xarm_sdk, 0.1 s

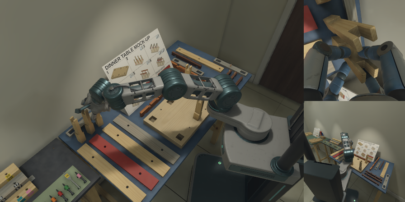R 784 77 958, 37 -28 -88, 7 -94 33, 24, tips 0 -22 156, 22 0 156, 0 21 156, -21 0 156. Base. Camera 342 727 1881, 16 -63 -76, -97 -24 0
arm.set_servo_cartesian([784.3, 77.4, 957.8, 159.3, -19.4, 11.5])
arm.set_gripper_position(129)
arm.move_thumb(0.0, -22.1, 156.0)
arm.move_index(22.4, 0.0, 156.2)
arm.move_middle(0.0, 21.3, 156.4)
arm.move_ring(-21.4, 0.0, 156.5)
base.move(0.0, 0.0, 0.0)

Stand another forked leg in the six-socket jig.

arm.set_servo_cartesian([782.5, 76.8, 968.7, 159.3, -19.4, 11.5])
arm.set_gripper_position(51)
arm.move_thumb(0.0, -7.5, 149.0)
arm.move_index(-1.0, 0.0, 143.1)
arm.move_middle(0.0, -2.2, 143.5)
arm.move_ring(1.9, 0.0, 143.2)
